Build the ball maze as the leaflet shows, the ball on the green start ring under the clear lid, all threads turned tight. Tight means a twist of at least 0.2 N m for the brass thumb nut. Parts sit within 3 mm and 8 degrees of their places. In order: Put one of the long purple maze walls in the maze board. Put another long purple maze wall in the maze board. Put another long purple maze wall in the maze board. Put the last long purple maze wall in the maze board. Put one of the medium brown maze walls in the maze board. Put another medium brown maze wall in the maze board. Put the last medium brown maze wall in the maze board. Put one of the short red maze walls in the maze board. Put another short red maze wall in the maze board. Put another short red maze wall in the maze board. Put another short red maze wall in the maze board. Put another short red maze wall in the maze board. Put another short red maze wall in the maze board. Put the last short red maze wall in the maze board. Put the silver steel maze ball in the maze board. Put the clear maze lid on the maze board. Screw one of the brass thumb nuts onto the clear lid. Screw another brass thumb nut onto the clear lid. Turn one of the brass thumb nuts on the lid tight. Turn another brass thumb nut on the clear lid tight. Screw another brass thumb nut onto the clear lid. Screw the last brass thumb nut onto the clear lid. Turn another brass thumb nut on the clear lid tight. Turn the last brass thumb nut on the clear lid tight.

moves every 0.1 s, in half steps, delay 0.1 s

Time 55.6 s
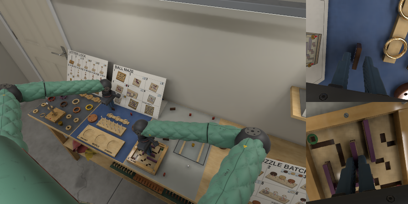C547 R487741371516597482454491412007e587647330 L414744465500600500452500412022e316643398

R500498502 L500502498
R500500502504500500500
R500502500508500501500
R498504496512500499500e496496504
R498506496512500499500
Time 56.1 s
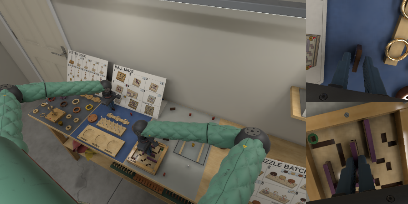C547 R487742371516598486454495412007e587647330 L414745465500600500452500412022e316643398

hold
hold
hold
R500498498500500500510 L500496496500502500478
R498498498500500500507
hold
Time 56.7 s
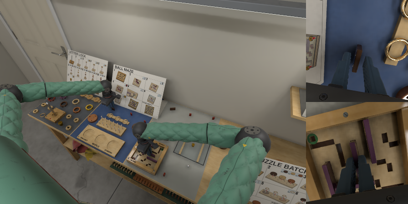C547 R487742371517598488454498411017e586646330 L414745465500600499451500413007e316643398

hold
R502494496 L502492498
R502478496 L500478498
R506460496502498500500 L500456496
R525436488502492502500 L503422492
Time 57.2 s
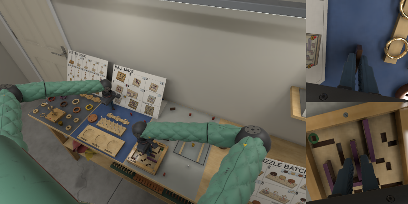C547 R487737370517598489455498411014e587644330 L414739465501600500451500413007e315642398

R550424475504484504503 L511398485e496472500
R583434464503476508500 L541412455e513476511
R607452453505468510505 L575440427e529490520
R620466448503464512500 L596472408500500502500e544506529
R622468450503462512500 L599486406e554508534
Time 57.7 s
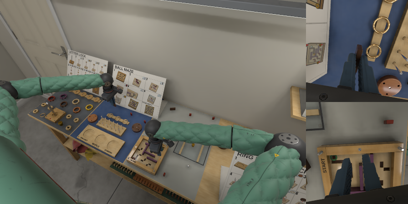C547 R508724361512599496476499403019e608632307 L427723453500600500451500413007e316637399

R620470450503462512500 L597496404e560508536
R612468449503464510503 L593496406e564508536
R603470453501468510500 L595496404e572510539
R589474458499472508500 L595494404e577514539
R564480470500480506500 L597494402e583514540
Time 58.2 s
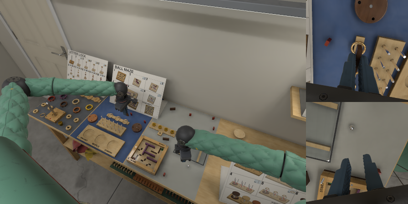C547 R536717350502600500506500400022e626626271 L451723429500600500451500413007e330638407

R542488479500486504500 L597498400e593514540
R519494489 L593502398498498502500
L585504398
L580504391496498502500
L574510389496498502500e603524525
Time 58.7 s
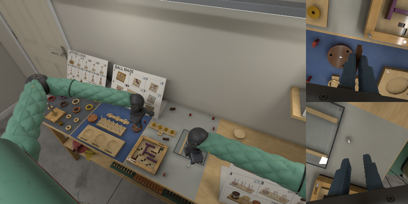C547 R542716347500600500512500401022e629625263 L475724403498600499452498412007e353642416

R498498498 L572512387496498504500e609520523
L570516386496498504500
L561530402496498504500
L547538425496498502500
L525540456
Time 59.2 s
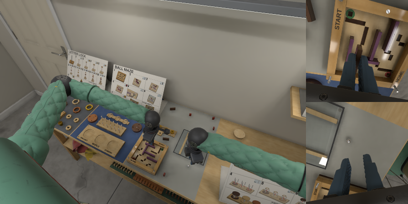C547 R542716347500600500512500401022e629625263 L492730377495600495454493411007e378649420

L507532480498500500500
L498516496
hold
hold
hold
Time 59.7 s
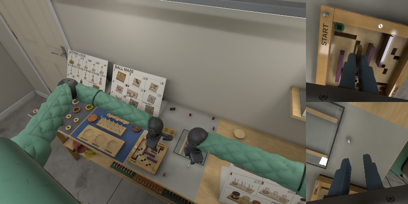C547 R542716347500600500512500401022e629625263 L493735375495600494454493411007e380653419

hold
hold
R494498500 L494498502
hold
R496496500
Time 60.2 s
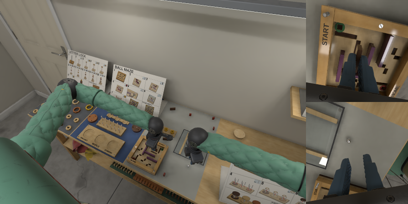C547 R542716347500600500512500401022e629625264 L493735375495600494454493411007e380653419

R498496500
hold
L498500498
L496510500
L492520499
L492522499498500498500
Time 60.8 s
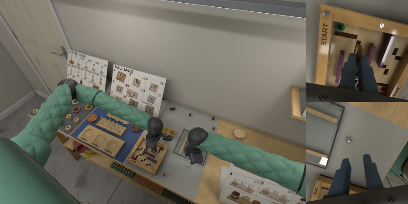C547 R542716347500600500512500401022e629625264 L492738375495600494454493411007e379654419

L494518498
L496516498
L498512498e508502501
L500506498e510500501
L502500498
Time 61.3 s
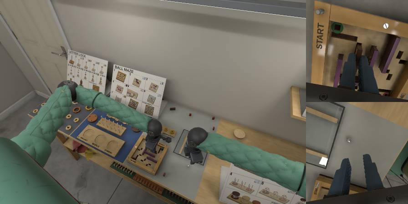C547 R542716347500600500512500401022e629625264 L492741375495600494454492411007e379655419

L502502498
L502502500
L500500500502500498500
L498500500504500496500
L496502500509500493500
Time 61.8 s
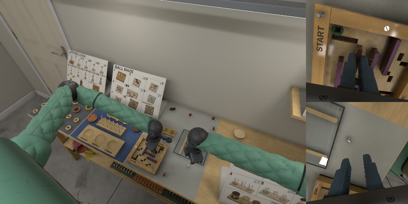C547 R542716347500600500512500401022e629625264 L493742375496600495454493411007e380656419

L494504500509500491500
L496502500506500494500
L496500500
hold
hold
L496500500502500500510
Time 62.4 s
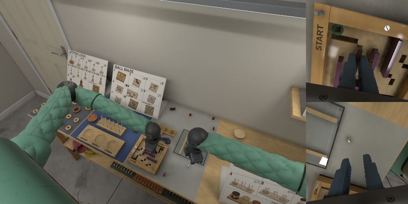C547 R542716347500600500512500401022e629625264 L492743375500600499454499411007e378656418

L496500500502500500507
L496500500500500500500
hold
R492498505 L498488498
R485500517500502500500 L498470498
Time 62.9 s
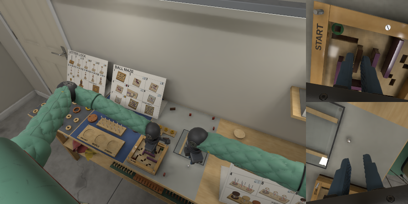C547 R541716348500600500512500401022e628625264 L492743375500600499454499411014e378656418

R471506538500506500500 L488448503500498500500
R457510565500510500500 L467430514500492500500
R444514584500514500500e458514611 L438430530500484500500
R438516592500516500500e452514617 L411444542500476500503e399460489
R437516594500516500500 L392462551500470500500
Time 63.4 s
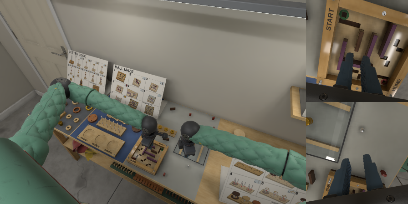C547 R531720365500600500503500400022e621627285 L481728380500600499463499407014e363648418

R439514594500514500500 L388468553500468500500
R440516590502514500500 L390474549500470500500
R442518590502514500500 L390472551502470502500e381474458
R446518585502514500500e438522588 L392472551502470502504e389474452
R453518577502514500500 L394470553500470502500e393478447
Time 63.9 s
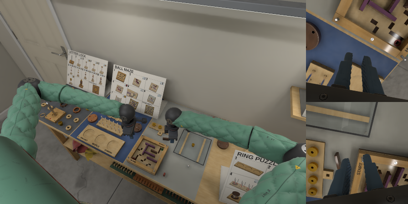C547 R517724387500600499491499400022e607632310 L455722393501600500487500401021e329641407

R466520556502510500500 L399474547500472502500e400482445
R482520531 L409476542500474500500e419482448
R493514514502502500500 L430480531502480500500e437490458
L455484519502486502500e468496476
L475492510500492502500
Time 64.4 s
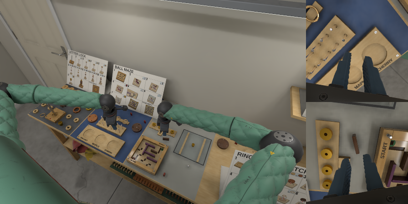C547 R510729398500600500485500401022e600636317 L432717404501600500509500400021e308637394

hold
L498498500
hold
hold
hold
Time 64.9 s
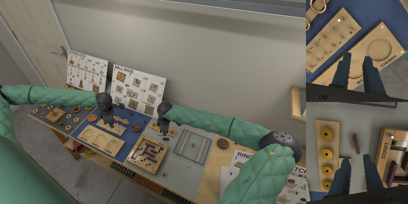C547 R510729398500600500485500401022e600635318 L430716405500600500512500401021e307636392

hold
R504496494 L504496494
R504496494
hold
hold
R500518498500502500500
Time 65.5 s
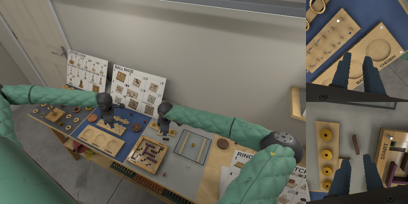C547 R511729398500600500485500401022e601635317 L431716405500600500512500401021e307636393

R504540498
R508556497500502500500
R512556497
R508546495 L502496496
R504532494
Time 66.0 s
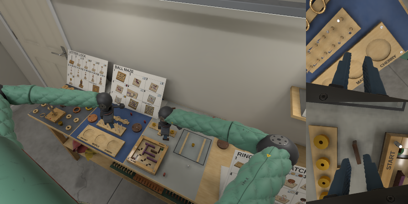C547 R512742397500600500484500401022e600643317 L431716405500600500512500401021e307636393

R500516498
R500506498500500500478
R500500498
hold
hold
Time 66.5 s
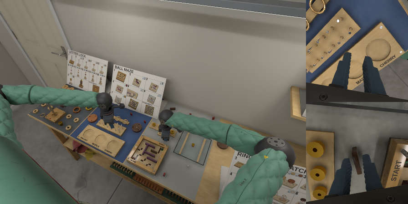C547 R512744397500600500484500401007e600644317 L431716405500600500512500401021e307636393

R500496496
R500482496
R498462498
R494430498500498500500e500462506
R485408491500492500500
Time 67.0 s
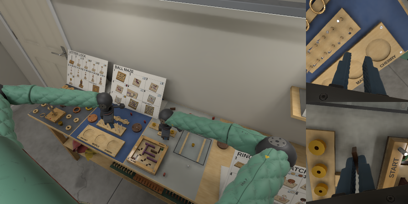C547 R512737397500600500484500401007e600640317 L431716405500600500512500401021e307637393

R458410473498472500500
R431434453496450500500
R412460438496432498500
R406482433496424498500
R403500429496422498500e450496551
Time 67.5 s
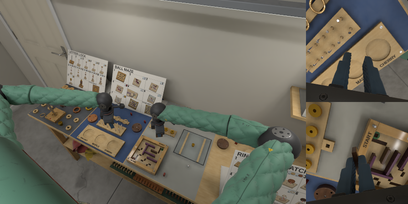C547 R497723388502600498523498403007e596631323 L431716405500600500512500401021e307637393

R405506429496424498500
R405512429496422498500
R410520432496424496500
R424534443498436498500
R439544456498452498500
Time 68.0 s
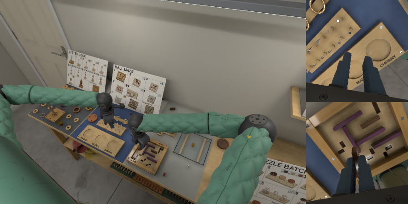C547 R472726371506600498579494439007e581632336 L431716405500600500512500401021e308636393

R466542474498472500500
R489528489500490500500
R500516494
hold
hold
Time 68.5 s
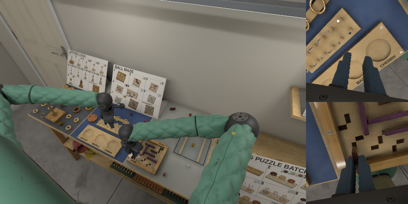C547 R466735366507600498588493454007e577637339 L431716405500600500512500401021e308636393

hold
hold
hold
R502498500
hold
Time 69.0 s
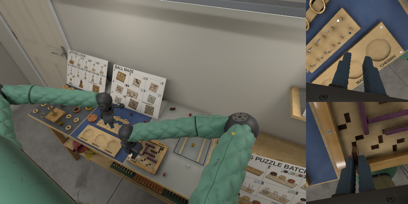C547 R466735366507600498588493454007e577636339 L431716405500600500512500401021e308636393

hold
hold
R500510498
R502520498502500498500
R504524498
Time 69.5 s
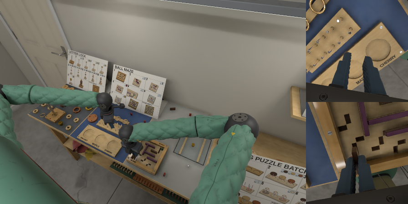C547 R466738367508600499588492454007e576638339 L431716405500600500512500401021e308636393

R504518500
R502514498
R500510496
R498506494
Re492502505
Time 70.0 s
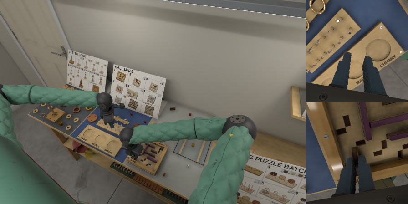C547 R466741367508600499588493453007e576640339 L431716405500600500512500401021e308636393

R496504494
R494504494
hold
R500504498500500504500
R502504498501500510500
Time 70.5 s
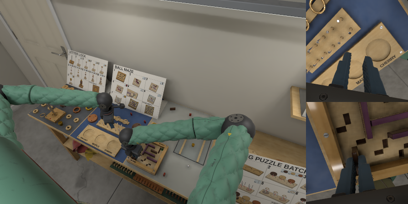C547 R466742366508600499588492454007e575640340 L431716405500600500512500401021e308637393

R504504498503500514500
hold
hold
hold
R500502498502500500510
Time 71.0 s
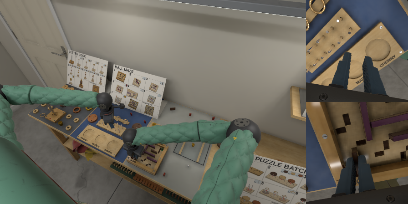C547 R466742366502600500589498454007e579642337 L431716405500600500512500401021e307637393

R502502498502500500507
hold
hold
R500494496 L504496498
R498478496 L516498501
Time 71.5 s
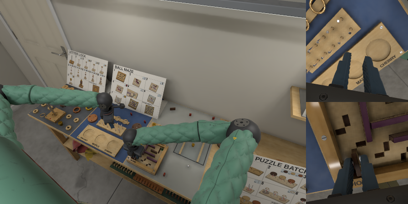C547 R467743366501600500589499454014e579642337 L431716405500600500512500401021e308637393

R502460496 L534500506502500502500
R520440493500502500500 L565502514504500504500
R545428487500504500500 L595504524504500504500e608506567
R575438481500508502500 L612506530504502506500e621508570
R598458473500508502503 L616504532504502506500e624514563
